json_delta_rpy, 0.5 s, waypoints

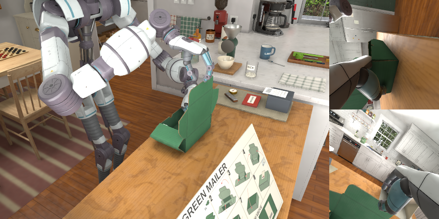R 724 -174 321, 28 -5 -96, 95 -10 28, 35, tips 21 30 153, 30 86 154, 6 86 154. L 690 -37 36, 78 -18 -60, 17 98 -7, 3, tips 16 -48 150, 30 -71 152, 6 -72 154. Base. Camera 1046 -1023 725, -42 74 -52, 88 48 -2

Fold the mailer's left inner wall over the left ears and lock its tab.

{"right": {"position": {"x": 2.0, "y": 1.8, "z": -4.1}, "rotation": {"roll": -0.1, "pitch": 0.1, "yaw": 0.1}, "thumb": {"thumb_x": 0.2, "thumb_y": -0.6, "thumb_z": 0.0}, "index": {"index_x": 0.0, "index_y": 0.5, "index_z": 0.0}}, "left": {"position": {"x": 1.1, "y": 0.7, "z": -7.5}, "rotation": {"roll": -0.2, "pitch": -1.6, "yaw": -0.4}, "grip": 0.00, "thumb": {"thumb_x": 8.2, "thumb_y": -22.7, "thumb_z": -9.0}, "index": {"index_x": -0.6, "index_y": 11.0, "index_z": -4.2}, "middle": {"middle_x": 0.2, "middle_y": 9.2, "middle_z": -4.1}}}
